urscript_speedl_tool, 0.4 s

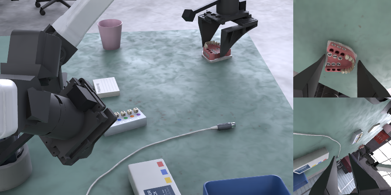R -118 415 606, 38 60 70, -58 -43 69, 30. L 160 475 1136, 4 100 2, -48 0 88, 75. Camera 1359, -1 48 88, 100 3 0

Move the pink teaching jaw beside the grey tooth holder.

speedl(in_tool([0.000, 0.000, 0.000, 0.00, 0.00, 0.00]), a=5) # right
rq_move(152) # right
speedl(in_tool([0.000, 0.000, 0.000, 0.00, 0.01, -0.01]), a=5) # left
rq_move(88) # left
